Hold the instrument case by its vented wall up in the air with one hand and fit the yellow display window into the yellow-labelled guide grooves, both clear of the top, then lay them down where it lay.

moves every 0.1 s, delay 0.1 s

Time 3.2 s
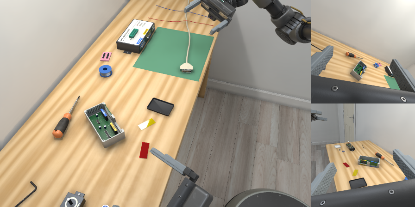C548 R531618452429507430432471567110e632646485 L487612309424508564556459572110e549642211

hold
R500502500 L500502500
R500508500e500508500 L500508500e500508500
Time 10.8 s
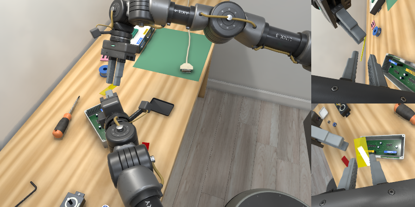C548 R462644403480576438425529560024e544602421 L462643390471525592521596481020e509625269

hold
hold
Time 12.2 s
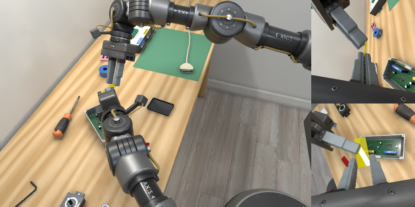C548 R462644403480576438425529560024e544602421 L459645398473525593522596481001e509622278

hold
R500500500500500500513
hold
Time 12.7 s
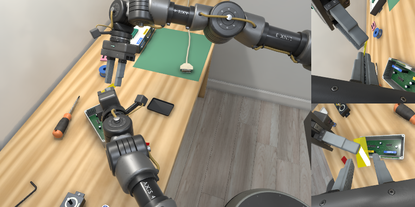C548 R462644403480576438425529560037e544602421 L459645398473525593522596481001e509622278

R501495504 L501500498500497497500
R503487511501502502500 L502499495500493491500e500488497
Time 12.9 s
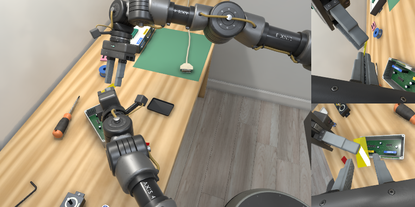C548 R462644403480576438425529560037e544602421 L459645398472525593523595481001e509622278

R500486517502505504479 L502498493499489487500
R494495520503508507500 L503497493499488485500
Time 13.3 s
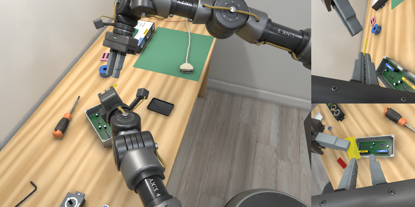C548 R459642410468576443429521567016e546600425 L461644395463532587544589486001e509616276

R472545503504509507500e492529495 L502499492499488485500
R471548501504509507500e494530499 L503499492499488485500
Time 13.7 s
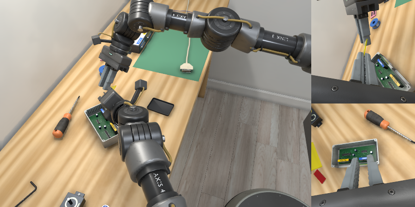C548 R447662411453574453437509577016e543611424 L462643391456542579565576495001e510613276

R479543501504509508500e502529518 L504499493499488484500
R487536502503508507500e509528535 L503499492499488484500
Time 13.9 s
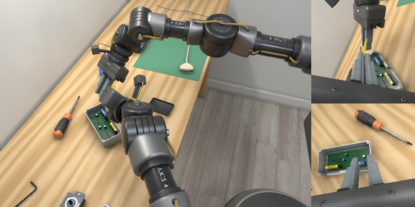C548 R444671411447573458441504581016e543617426 L462643390455548576573568501001e510611276

R493520502502506506500 L503498494499490488500
R498507502
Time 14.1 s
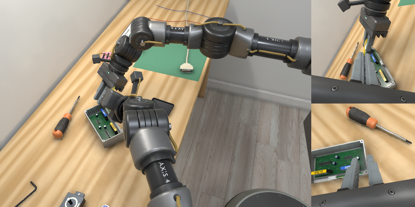C548 R443675412444572460444502583016e545622434 L463643389454551573577563505001e510608278

L502499499499498498500
hold
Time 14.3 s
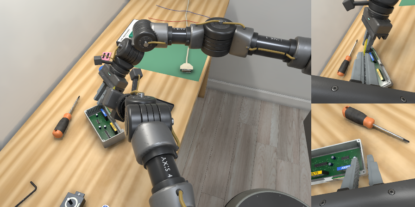C548 R443675412442572461445501583016e546622435 L463643389454552572578562505001e511608278

hold
R496505497500500501497 L500500501
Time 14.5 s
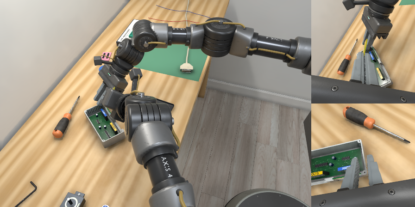C548 R443675412442572461444501583016e545622435 L463643388454552572579562506001e511608278

R491510493
R487515490500500501500
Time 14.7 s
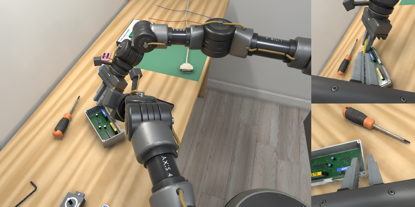C548 R441677411442571460444501583013e544623432 L463643389454553571578562505001e511608278

R486516490
R487515492
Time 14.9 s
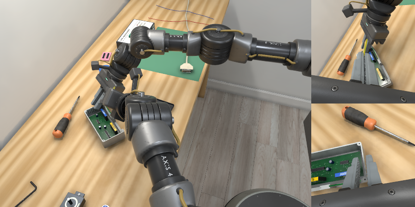C548 R438681408442571460444501583013e542625423 L463643388454552572579562505001e511608278

R489511493
R493506497
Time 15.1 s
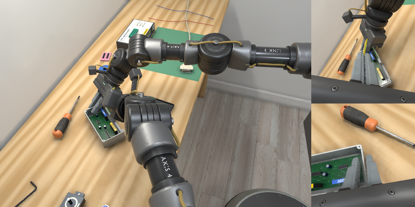C548 R436683407442571461444501583013e541628417 L463643388454552572578562505001e511608278

hold
R499500500
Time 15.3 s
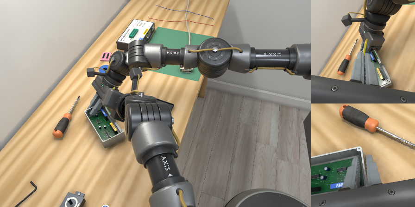C548 R436683407442571461444501583013e541629416 L463643389454552572578562505001e511608278

R500500499500500501487
hold
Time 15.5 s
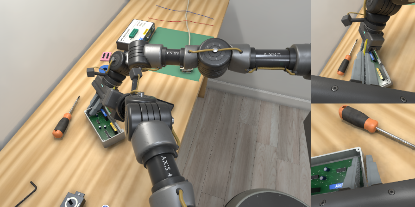C548 R436683407441571461444500583005e541629416 L463643388454552572578562505001e511608278

hold
hold
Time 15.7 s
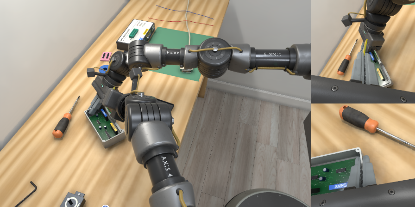C548 R436683407441571461444500583002e541629416 L463643388454552572578562505001e511608278

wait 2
R500497501 L500501500500496495500
R500493501e501494506 L499502500499492489500
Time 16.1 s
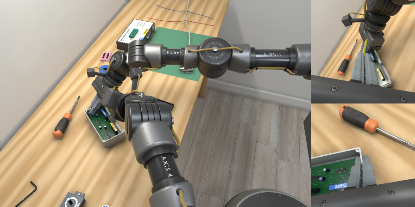C548 R436683407441571461445500583002e541629416 L463643388454553571580560507001e511608279

R500488500e501489510 L500503500499489486500
R501485500e501487511 L500503499499488485500
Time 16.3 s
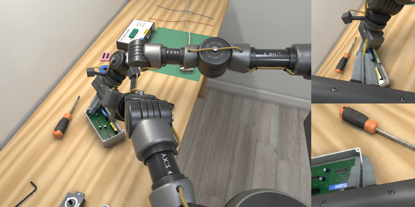C548 R435682407441571461445500583002e541627418 L463644388454557568583554511001e511606282

R501483499 L501503499499488485500
R501482499501500499500 L500502499499488485500
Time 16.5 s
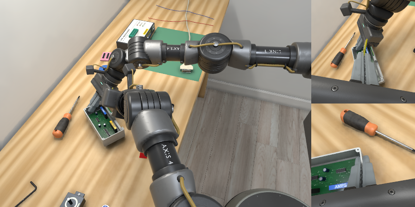C548 R436679407441571461445500583002e541625420 L463644388455562564587546518001e512605285

R500482499 L501503500499488486500
R500482499501499499500 L500502499499488486500
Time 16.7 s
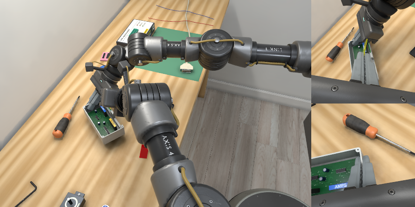C548 R435675407441571461444499583002e541622419 L463645388456567560590537524001e512604289

R500482499 L501502499499489486500
R500482497501499500500 L501502499499489486500
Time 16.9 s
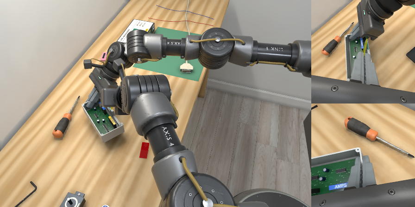C548 R435672407442572461444499583002e541621418 L463645388458571557591528532001e513602293

R500483496501499500500 L501503499499488485500
R500483497502499499500 L500503500499488485500
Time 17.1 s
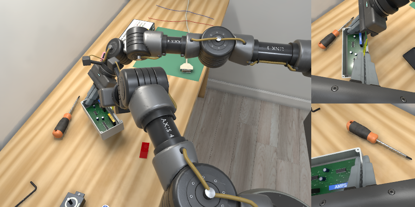C548 R435669406442572462443498582002e541619417 L463646388462575553590519538001e514601297

R500485498 L501502500499488486500
R499487498 L501503500499489486500
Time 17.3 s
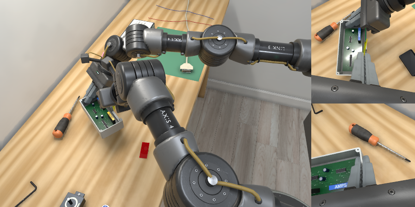C548 R435665406443573462443498582002e541617416 L463647388465580550588510546001e516600302

R499489498501499500500 L502507500499490487500
R500492499 L501512500499492490500
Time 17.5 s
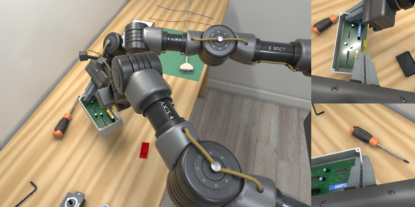C548 R435663405443573463443497582002e541617415 L463647388470583547585502552001e518600306

R500495499 L501510499499495494500
hold
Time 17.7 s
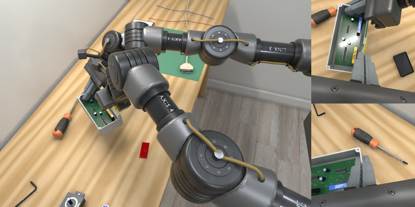C548 R435662405443573463442496582002e541616414 L463650388473585545582496557001e518600309

hold
hold
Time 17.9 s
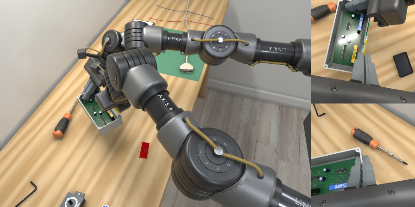C548 R435661405443573463442496582002e541616414 L463650388473585545582496557001e518600309

L501501500500499501500
L501504501
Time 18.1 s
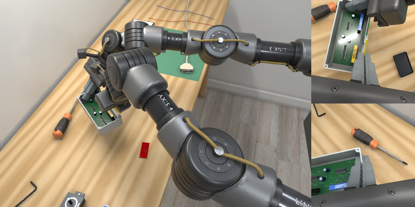C548 R435661405443573463442496581002e541616414 L463651388472585544581496558001e518600309

L501505501
L500504500
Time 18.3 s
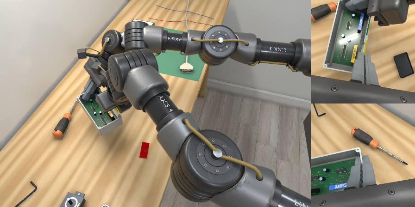C548 R435662405443573463442496581002e541616414 L464652388472585544581496558001e518601309

L500503500
L500502501
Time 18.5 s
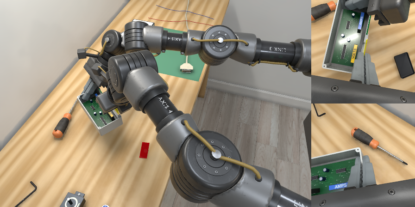C548 R435662405443573463442496582002e541616414 L463652388472585544581496558001e518602308

L500502501501500501500
L500503500503500502500
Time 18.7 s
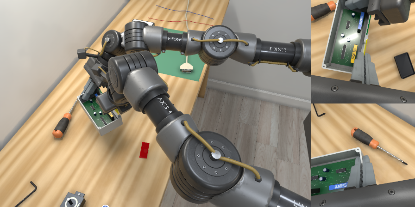C548 R435662405443573463442496581002e541616414 L463653388472585545581496558001e518602308

L501503499504500503500
L501504499504500503500
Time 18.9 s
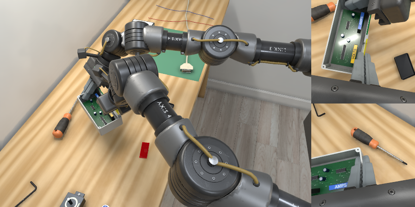C548 R435662405443573463442496582002e541616414 L464653388470583547581496558001e516604304

L501502499503500502500
hold
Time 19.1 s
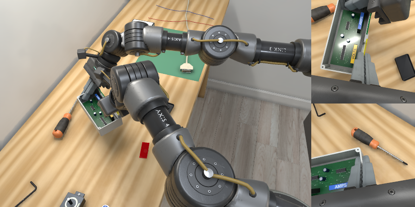C548 R435662405443573463442496582002e541616414 L464654388469581549581496558001e515605302

hold
hold
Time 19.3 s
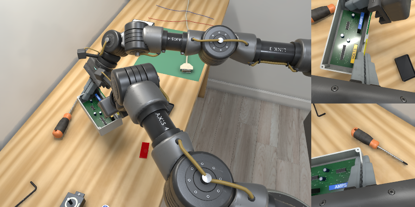C548 R435661405443573463442496582002e541616414 L464654388469581549581496558001e514606301

hold
L500503500
L500507501
